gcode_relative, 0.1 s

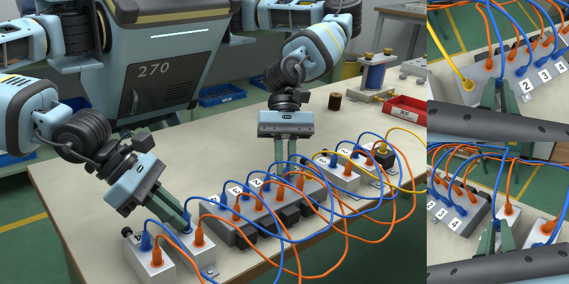R 600 -261 862, 57 50 -65, 67 -74 1, 11. L 586 -6 860, 53 -40 -75, -60 -80 0, 12. Base. Camera 1041 -511 1274, -72 51 -47, 58 82 1

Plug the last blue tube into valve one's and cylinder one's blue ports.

T1 G91 G1 X0.0 Y0.0 Z-4.7 A0.0 B0.0 C0.0 S0.4
T2 G91 G1 X-0.6 Y0.6 Z-4.8 A0.0 B0.0 C0.0 S0.0
